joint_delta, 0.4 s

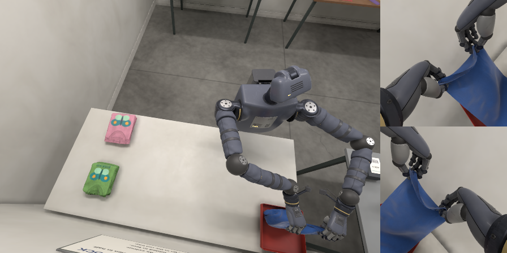R joints 106 1 -116 86 36 -62 99, 652 101 288, 47 1 -88, 86 20 46, 0, tips 15 44 123, 21 57 125, 4 57 125, -13 53 122, -27 55 110. L joints 81 59 -85 94 70 -24 11, 676 237 286, 44 -17 -88, -74 49 -46, 0, tips 16 -43 122, 21 -57 125, 4 -58 124, -12 -55 122, -28 -56 109. Torso joints 729. Base. Camera 559 -423 1298, -42 1 -91, 0 100 1

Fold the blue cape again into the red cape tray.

R474495488460468523502500t501508497i499492497m500498499r500501500l500500500 L498469477453502538487500t500495498i500506498m500501500r500499500 T501 B500500500
